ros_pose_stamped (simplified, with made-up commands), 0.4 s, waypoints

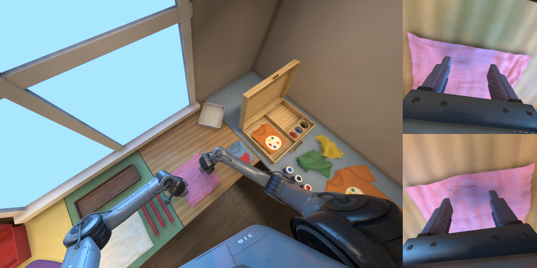R 331 -111 62, 0 0 -100, -97 -25 0, 66. L 283 74 63, 0 0 -100, 97 26 0, 66. Base. Head -25 67. Camera 213 -24 966, 36 -17 -92, -42 -91 0
right_pose: {position: {x: 0.3313, y: -0.1114, z: 0.0620}, orientation: {x: -0.791, y: 0.611, z: 0.000, w: 0.000}}
right_gripper: {position: 0.0658}
left_pose: {position: {x: 0.2833, y: 0.0741, z: 0.0626}, orientation: {x: 0.609, y: 0.793, z: 0.001, w: 0.001}}
left_gripper: {position: 0.0658}
base: {forward: 0.0000, left: 0.0000, turn_left: 0.000}
head: {pan: -0.429, tilt: 1.162}

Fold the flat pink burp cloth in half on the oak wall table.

right_pose: {position: {x: 0.3389, y: -0.1147, z: 0.0139}, orientation: {x: -0.797, y: 0.604, z: 0.000, w: 0.000}}
left_pose: {position: {x: 0.2883, y: 0.0711, z: 0.0146}, orientation: {x: 0.606, y: 0.795, z: 0.001, w: 0.000}}
